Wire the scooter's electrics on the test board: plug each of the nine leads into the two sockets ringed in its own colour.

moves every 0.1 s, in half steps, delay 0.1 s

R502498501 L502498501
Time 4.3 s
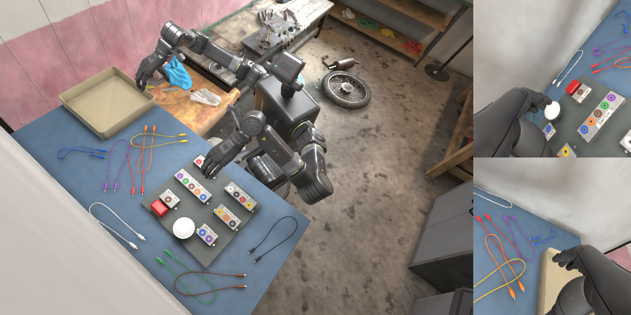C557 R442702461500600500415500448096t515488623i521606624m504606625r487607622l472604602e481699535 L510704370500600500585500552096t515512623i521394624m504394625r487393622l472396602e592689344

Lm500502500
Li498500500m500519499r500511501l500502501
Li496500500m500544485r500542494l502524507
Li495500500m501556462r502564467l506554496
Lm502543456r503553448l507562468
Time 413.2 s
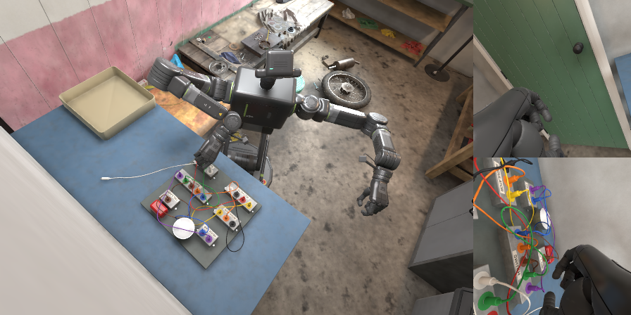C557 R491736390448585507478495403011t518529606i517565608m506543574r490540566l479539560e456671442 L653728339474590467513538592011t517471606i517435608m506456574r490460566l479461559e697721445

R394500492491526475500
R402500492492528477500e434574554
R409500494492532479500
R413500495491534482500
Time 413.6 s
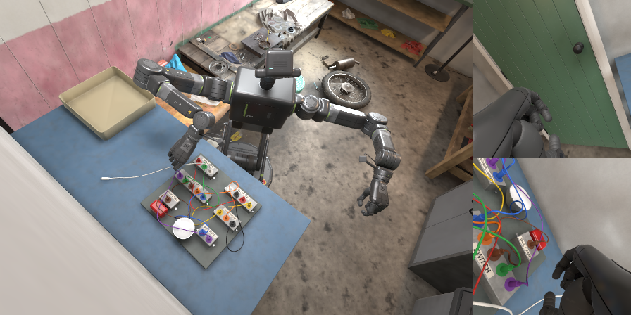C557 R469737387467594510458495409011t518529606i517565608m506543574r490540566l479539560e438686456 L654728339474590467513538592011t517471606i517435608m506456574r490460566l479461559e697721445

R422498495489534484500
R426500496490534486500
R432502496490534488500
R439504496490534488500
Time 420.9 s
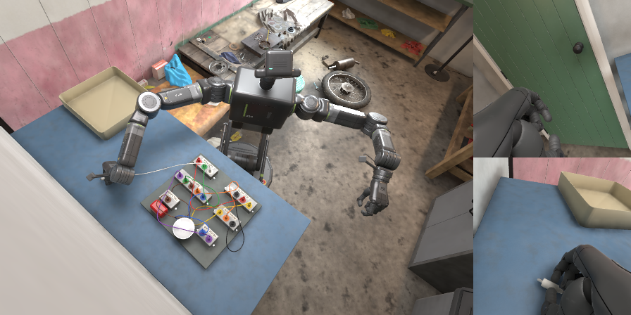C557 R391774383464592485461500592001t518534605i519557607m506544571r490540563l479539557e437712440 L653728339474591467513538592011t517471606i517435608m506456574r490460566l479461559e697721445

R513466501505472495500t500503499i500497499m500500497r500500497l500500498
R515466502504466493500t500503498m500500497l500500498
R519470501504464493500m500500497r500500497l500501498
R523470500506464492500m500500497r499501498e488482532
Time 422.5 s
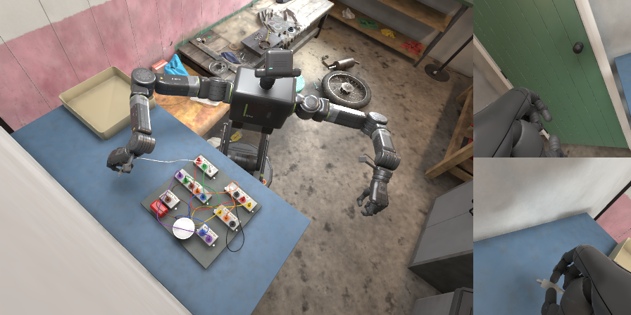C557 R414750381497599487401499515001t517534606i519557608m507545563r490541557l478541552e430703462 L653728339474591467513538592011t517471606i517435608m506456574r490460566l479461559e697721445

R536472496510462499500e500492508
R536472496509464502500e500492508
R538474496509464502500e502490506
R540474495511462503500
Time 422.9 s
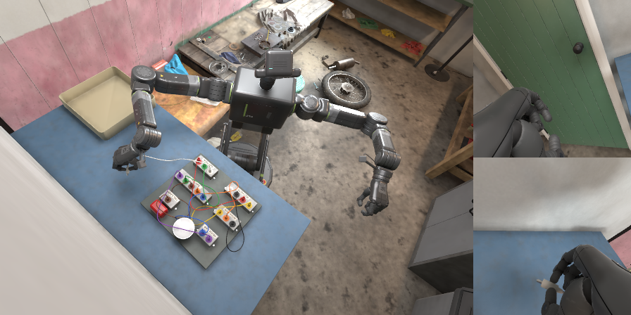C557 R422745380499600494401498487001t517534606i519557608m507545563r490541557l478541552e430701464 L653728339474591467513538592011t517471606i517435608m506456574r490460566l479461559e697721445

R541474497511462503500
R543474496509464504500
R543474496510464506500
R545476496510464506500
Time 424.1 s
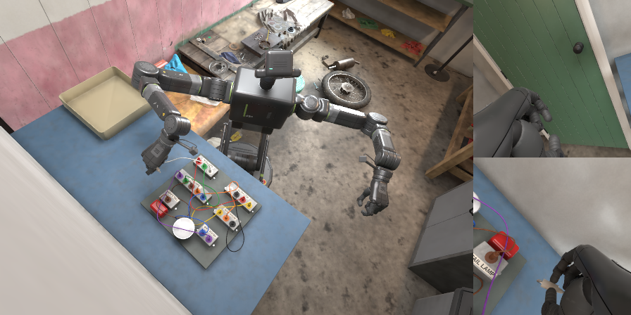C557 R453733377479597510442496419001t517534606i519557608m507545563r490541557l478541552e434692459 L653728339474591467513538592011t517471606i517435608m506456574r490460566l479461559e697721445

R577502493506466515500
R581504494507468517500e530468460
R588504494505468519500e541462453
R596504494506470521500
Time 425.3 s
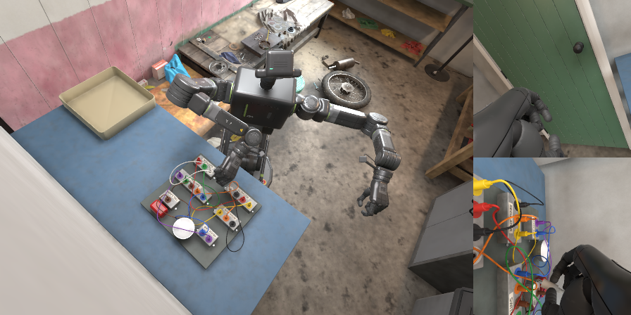C557 R514736372431572499495494400001t517534606i519557608m507545563r490541557l478541552e479672423 L654728339474591467513538592011t517471606i517435608m506456574r490460566l479461559e697721445

R539560498500498523500e586528457
R511554501499500513500t500504499i500495498
R501534502498500507500
R499516502499500502500
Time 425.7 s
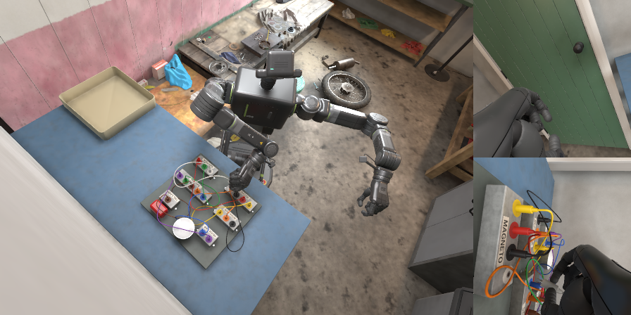C557 R524746371420560499497494400002t518534606i519557607m507545563r490542557l478541552e498677414 L654728339474591467513538592011t517471606i517435608m506456574r490460566l479461559e697721445

hold
R499498502
hold
hold
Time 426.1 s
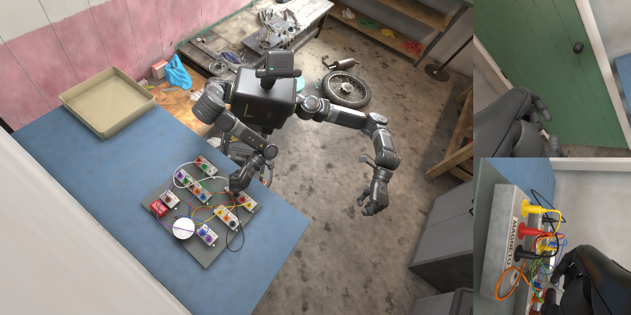C557 R524749371419559498497493400002t518534607i519556608m507545563r490542557l478541552e499678413 L654728339474590467513538592011t517471606i517435608m506456574r490460566l479461559e697721445

hold
hold
hold
R497498503
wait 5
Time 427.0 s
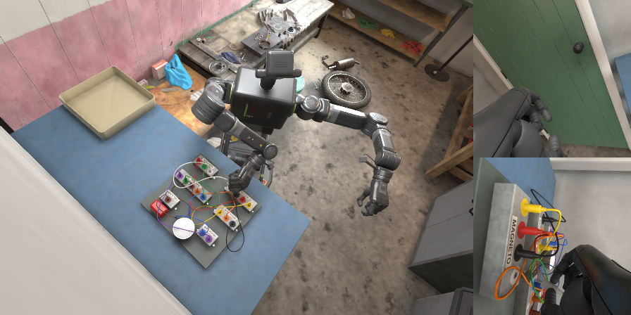C557 R524749371419559498497493400002t518534607i519556608m507545563r490542557l478541552e498678413 L654728339474591467513538592011t517471606i517435608m506456574r490460566l479461559e697721445

R510512493
R519526486
R520530488
R513524494e512530482
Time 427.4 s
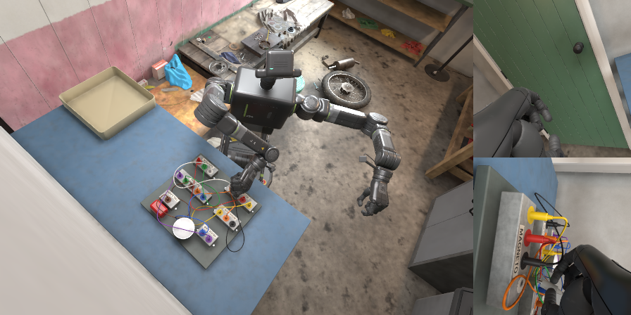C557 R526752369419559498497493400002t518534607i519556608m507545563r490542557l478541552e501681411 L654728339474591467513538592011t517471606i517435608m506456574r490460566l479461559e697721445

R504518499
R499516502
R494508508
R492502515
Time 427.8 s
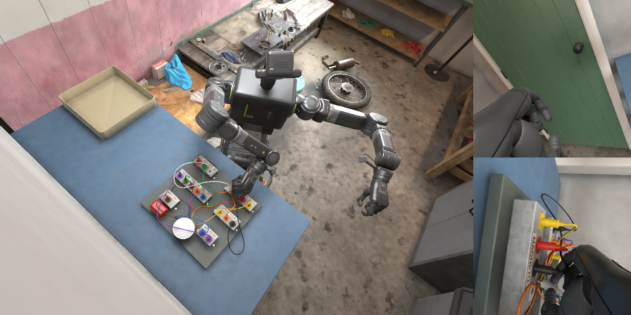C557 R528757368419559498497493400002t518534607i519556608m507545563r490542557l478541552e502685409 L654728339474591467513538592011t517471606i517435608m506456574r490460566l479461559e697721445

R490498517t500506498r500501499
R490498517
R490498515t500506497
R490498517i501494497l500500499
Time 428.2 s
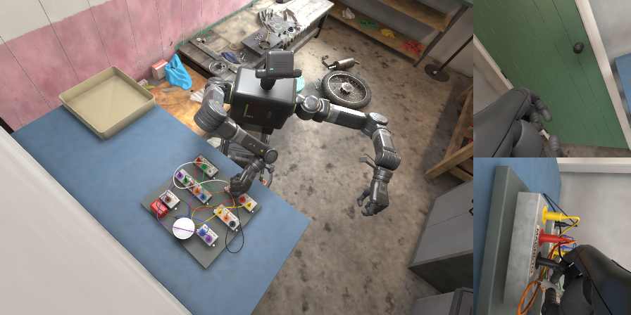C557 R526757371419559498497493400001t518535607i518557608m507545563r490543556l478541552e501685409 L654728339474591467513538592011t517471606i517435608m506456574r490460566l479461559e697721445

R492498517t501507496i502493496
R492498517t501508496i502492496
R490498517t501509495i502491495
R490498517t500506497i500493497m500501499
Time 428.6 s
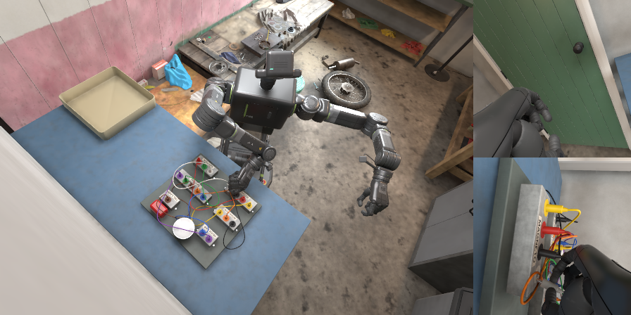C557 R524757374420559498497493400001t518535606i519557608m507545563r490543556l478541551e499684409 L654728339474591467513538592011t517471606i517435608m506456574r490460566l479461559e697721445

R490498517t500505497i500494497
R490496515
R491498513t501507497i502492496
R496498507t501508496
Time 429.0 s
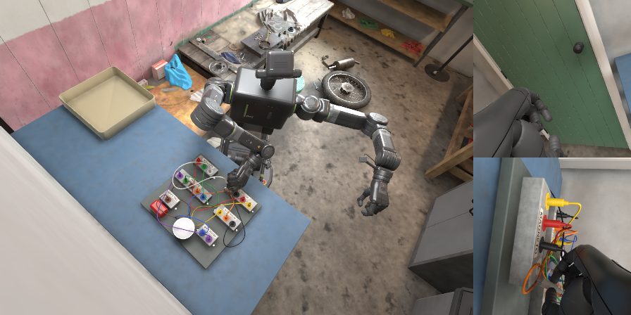C557 R523756377419559498497493400001t517535606i518557608m507546562r490543556l478541551e498684410 L654728339474591467513538592011t517471606i517435608m506456574r490460566l479461559e697721445

R498490501t501509496i502491495
R501482496t501510495i501490494
R504478486
R506478478t501507497i501492496
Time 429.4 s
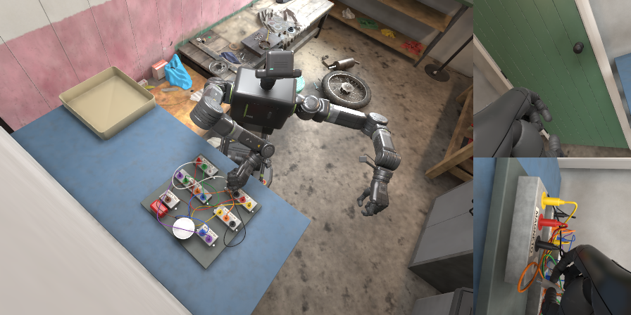C557 R523755376419559498497493400001t518535606i519557608m507546562r490543556l478541551e497683410 L654728339474591467513538592011t517471606i517435608m506456574r490460566l479461559e697721445

R504480476t500504498i501495498
R501486481e509492504
R499492490i501495497m500499501l501500501
hold
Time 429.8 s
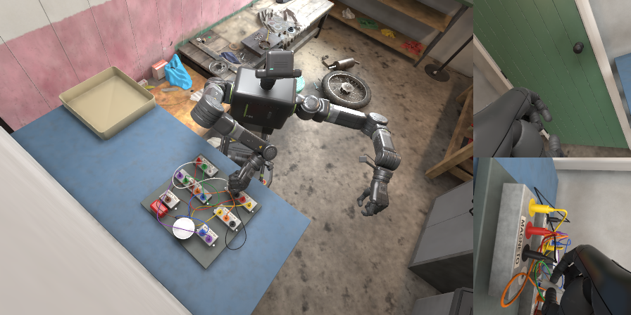C557 R524751371419559498497493400001t517535607i519557609m507546562r490543556l478541551e498681411 L654728339474591467513538592011t517471606i517435608m506456574r490460566l479461559e697721445

hold
R499504511
R500512516
R502518516
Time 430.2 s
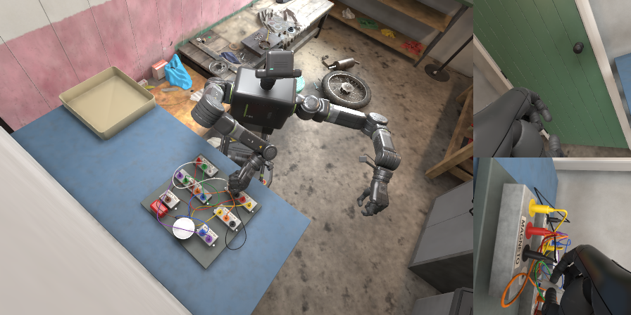C557 R524752372419559498497493400001t517535607i519557608m507545563r490543556l479541551e498681411 L654728339474591467513538592011t517471606i517435608m506456574r490460566l479461559e697721445

R501518510
R500518506
R499514502
R496508495t501505497i501494497
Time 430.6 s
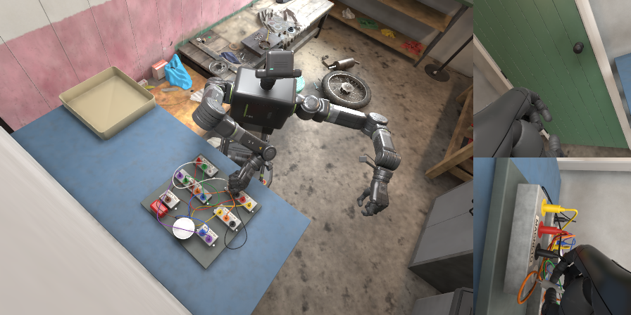C557 R524756374419559498497493400001t517535607i519557608m507545563r490543556l479541551e499683410 L654728339474591467513538592011t517471606i517435608m506456574r490460566l479461559e697721445

R493502490t501506497
R490498488t501507496i501492496
R490498486t500506497i501494497m500501499l500500499
R490498486t500505498i501495497
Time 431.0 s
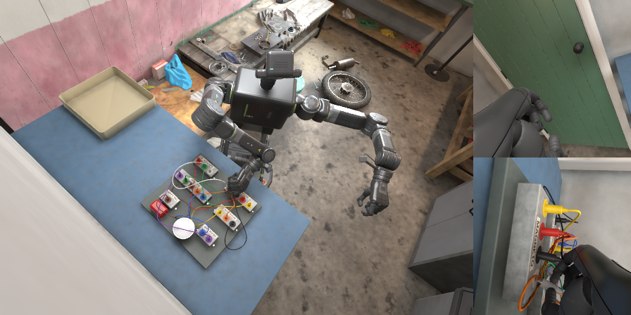C557 R524757371419559498497493400001t518535607i519557608m507545563r490543556l479541551e499684409 L654728339474591467513538592011t517471606i517435608m506456574r490460566l479461559e697721445

R490498486m500501500
R492498488m500500501l500500501
R492498488
R492498486
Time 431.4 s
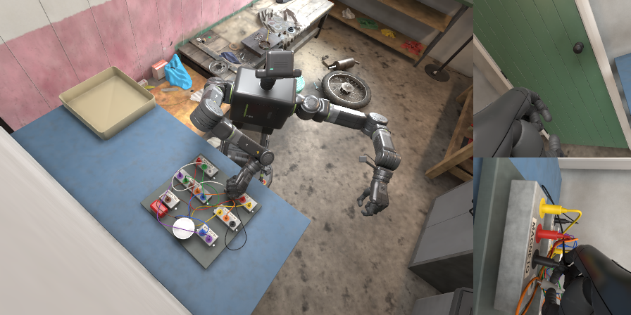C557 R522757368419559498497493400002t517535607i519557608m507545563r490543556l478541551e497685409 L654728339474591467513538592011t517471606i517435608m506456574r490460566l479461559e697721445

R490498488
R494498493
hold
R503496510
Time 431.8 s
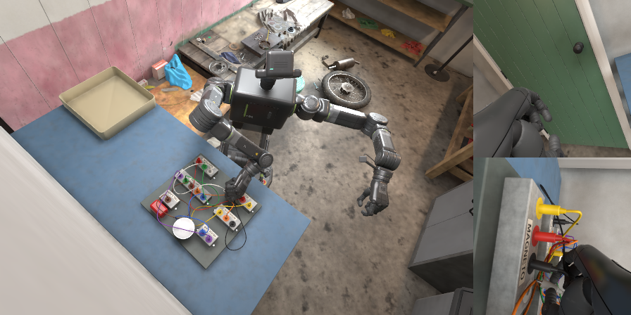C557 R521757365419559498497493400001t517535607i519557608m507545564r490543556l478541552e496685409 L654728339474591467513538592011t517471606i517435608m506456574r490460566l479461559e697721445

R505496517
R508494521
R508492521
R508492521e513492503
